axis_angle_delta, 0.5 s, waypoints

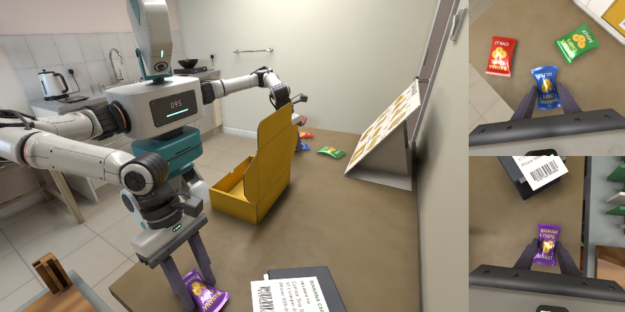R 593 -348 15, 31 0 -95, 1 -100 0, 48. L 464 352 17, 16 26 -95, 85 -53 0, 51. Camera 849 -502 451, -59 67 -45, 78 63 -7

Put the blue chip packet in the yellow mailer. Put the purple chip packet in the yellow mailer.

right position: 0.0 0.0 2.9; gripper: 4.8
left position: 0.1 0.1 2.9; rotation: -0.01 0.06 1.00 0.5; gripper: 4.7
